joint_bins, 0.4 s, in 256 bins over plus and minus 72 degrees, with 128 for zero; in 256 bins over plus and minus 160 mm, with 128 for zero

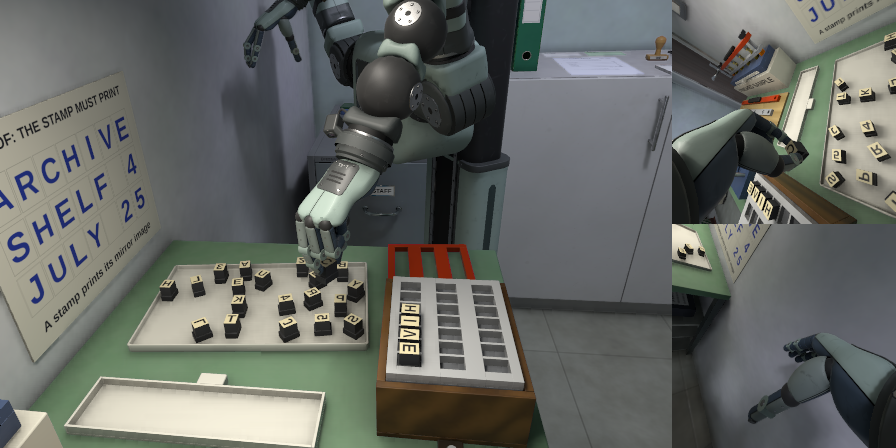R joints 170 41 89 142 80 -41 14, 282 -140 250, 0 0 -100, 100 0 0, 81, tips 13 -10 103, 18 89 104, 3 90 105, -11 90 102. L joints 163 2 -52 125 -25 -5 -11, 396 453 125, 1 0 -100, -90 -44 -1, 6, tips 13 -26 104, 14 -52 105, 6 -37 53, -9 -36 47. Torso joints 606. Base. Camera 547 906 425, -30 -83 -47, -93 37 -5

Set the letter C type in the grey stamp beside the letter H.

128 128 128 128 128 128 128 255 128 128 128 128 128 128 128 128 128 128 128 128 119 151 94 106 73 101 75 0 128 128 128 128 128 128 128 128 128 128 128 128 128 128 128 128
